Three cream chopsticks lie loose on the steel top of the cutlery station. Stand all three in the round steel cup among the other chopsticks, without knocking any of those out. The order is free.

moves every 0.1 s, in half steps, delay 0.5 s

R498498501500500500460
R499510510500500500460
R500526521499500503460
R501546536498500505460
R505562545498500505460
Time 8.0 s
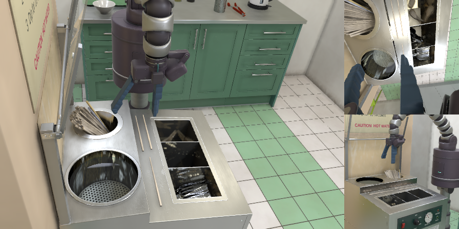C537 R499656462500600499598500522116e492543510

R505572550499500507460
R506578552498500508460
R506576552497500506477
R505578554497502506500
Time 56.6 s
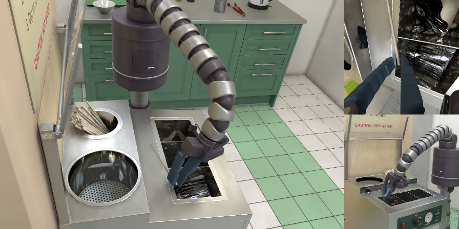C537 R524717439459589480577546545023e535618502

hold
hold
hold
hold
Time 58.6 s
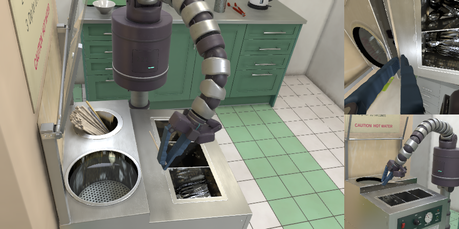C537 R509694438452582469583554514005e533590503

R476476502493508499500
R452452504485514502500
R431434508479520503500
R422426509476524502500
R419424510476526502500
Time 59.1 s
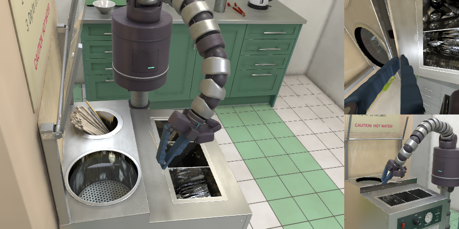C537 R509694438451582469583554514005e533590503

R416430517474528503500
R415432520472530504500
R416442526474528503500
R417446532474528503500
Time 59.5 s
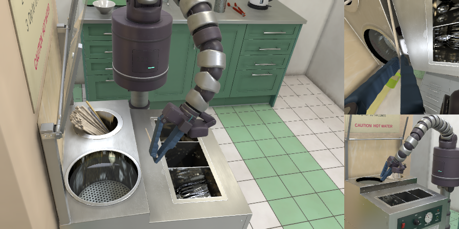C537 R500686439448578465583556501005e530581505

R421450535472528504500
R424456540473528506500
R425456542472528504500
R427458550474530503500
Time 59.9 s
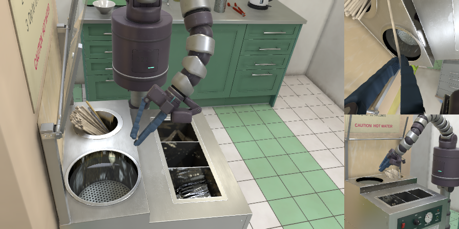C537 R483671442440570461580554474005e523569509

R429462553474530503500
R434462555472528504500
R436466558474528503500
R438468562471528502500
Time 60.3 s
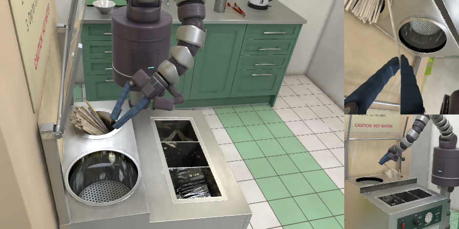C537 R466660449431561460572547448005e521564515

R441474562474528503500
R445480567474528503500
R454490566474528503500
R470522562477524504500
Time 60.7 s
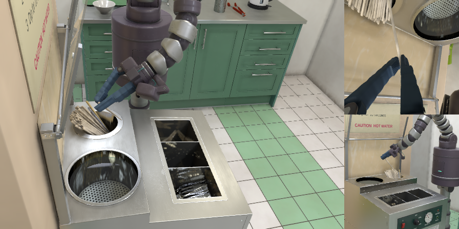C537 R451652460423552463558535427005e520562520

R486556553483520502500
R497576545487516501500
R503582539488512500500
R504574532492508498500
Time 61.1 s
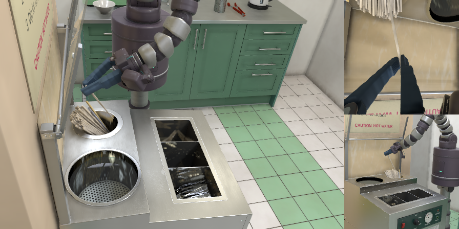C537 R438646474416544469542519411005e522563526

R505568525494506497500
R504556516496506497500
R504546507
R502536504
